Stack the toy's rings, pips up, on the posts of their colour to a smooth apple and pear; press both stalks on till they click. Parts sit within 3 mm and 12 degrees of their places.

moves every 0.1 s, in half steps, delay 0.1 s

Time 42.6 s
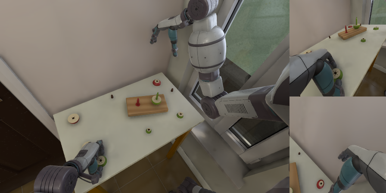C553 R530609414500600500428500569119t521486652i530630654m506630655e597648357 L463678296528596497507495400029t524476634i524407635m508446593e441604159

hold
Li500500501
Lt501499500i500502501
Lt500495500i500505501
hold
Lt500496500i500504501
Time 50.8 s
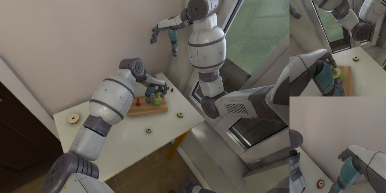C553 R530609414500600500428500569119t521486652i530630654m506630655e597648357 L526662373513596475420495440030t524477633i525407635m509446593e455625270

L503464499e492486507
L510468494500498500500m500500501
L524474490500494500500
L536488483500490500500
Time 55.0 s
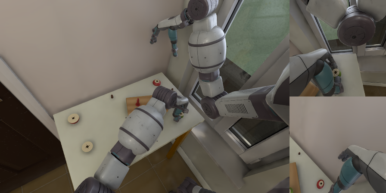C553 R530609414500600500428500569119t521486652i530630654m506630655e597648357 L560679358520596480443495418015t525467634i526416635m508446582e469642256

L501498498m500499498
L501488498
L500474500t501486494i502514494m500499498
L497456501t500490496i501511496m500499498
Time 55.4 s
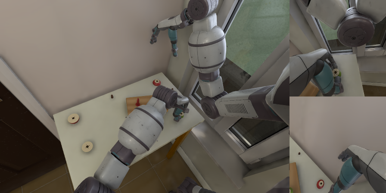C553 R530609414500600500428500569119t521486652i530630654m506630655e597648357 L560677358520596480443495418016t524467634i526416635m508445580e469642256

L496444503t500492497i501508497
L486438506
L473436513500502500500
L453436520500506500500
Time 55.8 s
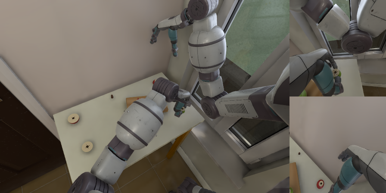C553 R530609414500600500428500569119t521486652i530630654m506630655e597648357 L558665359520596480443495418016t524467634i526416635m508444578e467640259

L437436530500508500500e457454529
L422442536498508499500i501509496e454450528
L417450537498508499500
L417464537500510500500
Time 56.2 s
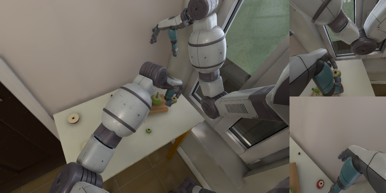C553 R530609414500600500428500569119t521486652i530630654m506630655e597648357 L544652365519596479438495421016t524467634i526416635m508444578e458631265

L422474536500508500500t501490496i502510496m500500501
L438486528500506500500t501488495i502512495
L456496520500506500500t501486494i502513494
L474500511t501484493i502515493
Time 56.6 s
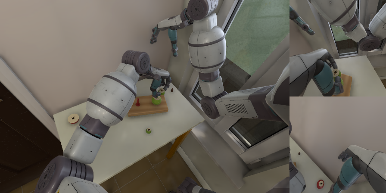C553 R530609414500600500428500569119t521486652i530630654m506630655e597648357 L529647372518596478434495425016t524467634i526416635m508444579e452623268

L487500507499500502500t501485494
L496500503t501487495i502513495m500500499
Lt501491496i502509496
Lt500492497i501508497
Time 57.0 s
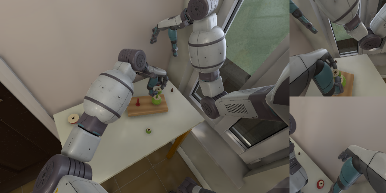C553 R530609414500600500428500569119t521486652i530630654m506630655e597648357 L526647373517596478433495426016t524467634i525416635m508444578e451622268

hold
hold
L500504500500502500500
L501506498
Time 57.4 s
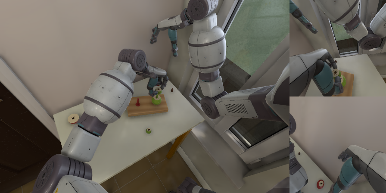C553 R530609414500600500428500569119t521486652i530630654m506630655e597648357 L526647373517596478433495426016t524467634i525416635m508444578e451622268

L499510497500502500500
L498514499
L500516500
L500518500
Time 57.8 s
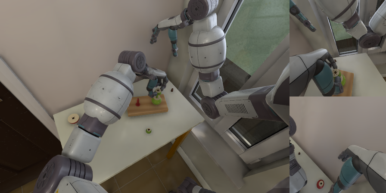C553 R530609414500600500428500569119t521486652i530630654m506630655e597648357 L526650373517596478432495427016t524467634i525416635m508444578e451623268

L500520500
L501524498
L501528498t500494497i501507497m500500501
L500532500t501496498i501504498
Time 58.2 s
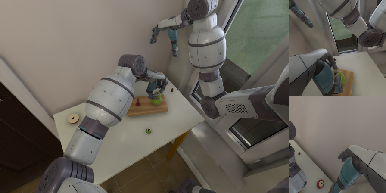C553 R530609414500600500428500569119t521486652i530630654m506630655e597648357 L526653373517596478432495427014t524466633i526418635m508444578e452624267

L499528502t501497499
L500520500t500498499i500502499
Lt500499500i500501500
Li500501500
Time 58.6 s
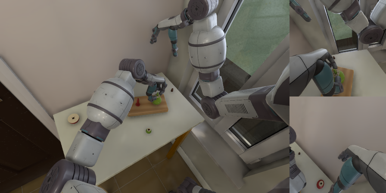C553 R530609414500600500428500569119t521486652i530630654m506630655e597648357 L526658373517596478432495426015t525466633i526418634m508444579e454626266

Lt499500500i500501500
Lt499501500i500501500
Lt499501500i500499500
Lt500503501i500498500
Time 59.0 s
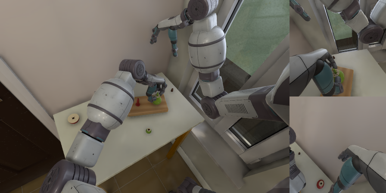C553 R530609414500600500428500569119t521486652i530630654m506630655e597648357 L526659373517596478432495426016t524467633i526417635m508444579e454626266

Lt500503500
L500500500t500502500i500498500m500501502
Lt500500499m500501507
Lm500502509
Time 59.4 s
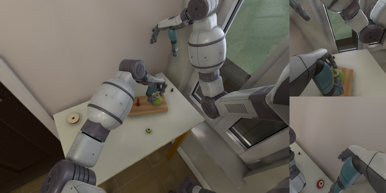C553 R530609414500600500428500569119t521486652i530630654m506630655e597648357 L526659373517596478432495427020t524470634i526415635m508445579e454626265

Lt500500499m500501509
Lt500501500m500500507
Li499499500
Lm500499503
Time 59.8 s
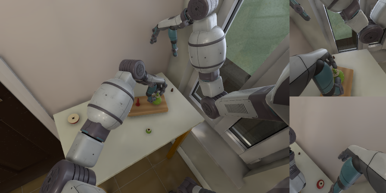C553 R530609414500600500428500569119t521486652i530630654m506630655e597648357 L526659373517596478432495427020t524470633i526414635m508446591e454626265

hold
hold
L500496500
L500490500t501502500i500498500
L500478500t500505500i499495500
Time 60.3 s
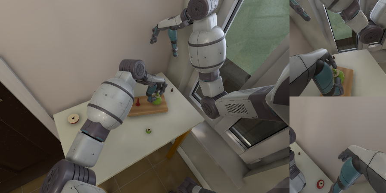C553 R530609414500600500428500569119t521486652i530630654m506630655e597648357 L526659373517596478432495426021t524471633i525413635m508445593e454626266

L500468500
L498460495
L497458489
L492466473500498500500
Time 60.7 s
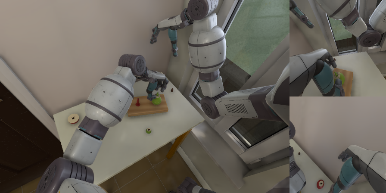C553 R530609415500600500428500569119t521486652i530630654m506630655e597648357 L526653372517596478432495427028t524475633i525408635m508445593e452624266

L488480458500496500500
L485496438500494500500
L481508424498492499500
L477524415498492499500
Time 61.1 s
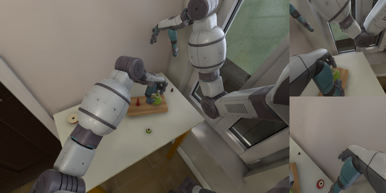C553 R530609415500600500428500569119t521486652i530630654m506630655e597648357 L523648361517596479435495424028t524476633i524408635m508445593e448624259

L476540413498492499500e477516397
L480556415500492500500e484516394
L480564422500492500500
L485568435498492499500
